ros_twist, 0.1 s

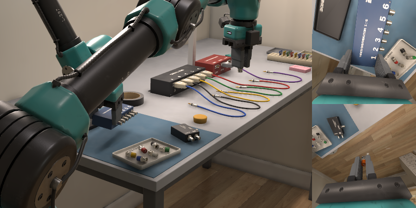R 851 -207 221, 0 0 -100, 91 -42 0, 12. L 613 78 87, 28 15 -95, 16 -98 -11, 60. Camera -427 -697 563, 81 48 -33, 51 -86 1

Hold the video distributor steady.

right_twist: {linear: {x: 0.000, y: -0.001, z: 0.000}, angular: {x: 0.00, y: 0.00, z: 0.00}}
right_gripper: {position: 0.000}
left_twist: {linear: {x: 0.030, y: -0.029, z: 0.105}, angular: {x: 0.04, y: 0.46, z: -0.08}}
left_gripper: {position: 0.050}
